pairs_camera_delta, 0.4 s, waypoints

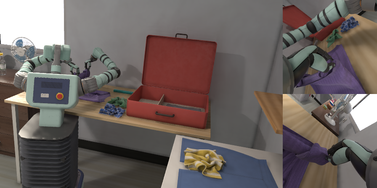R -477 -215 2323, -8 95 31, -85 -22 47, 0, tips 12 38 102, 19 47 105, 4 46 105. L -538 -146 2094, -9 95 31, -99 -7 -8, 1, tips 13 -35 102, 16 -48 105, 3 -48 104. Base. Camera 748, 8 -95 -31

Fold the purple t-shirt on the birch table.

R: position x=+37 y=+35 z=+1 rotation rx=-0.3 ry=+0.3 rz=+0.4 thumb thumb_x=+4 thumb_y=+21 thumb_z=-11 index index_x=-2 index_y=-17 index_z=-9 middle middle_x=+0 middle_y=-7 middle_z=-4 | L: position x=+37 y=+35 z=+1 rotation rx=+0.0 ry=+0.0 rz=-0.2 grip=-1 thumb thumb_x=+3 thumb_y=-21 thumb_z=-10 index index_x=+1 index_y=+17 index_z=-8 middle middle_x=+1 middle_y=+8 middle_z=-4 | base forward=+0 left=+0 turn_left=+0.0
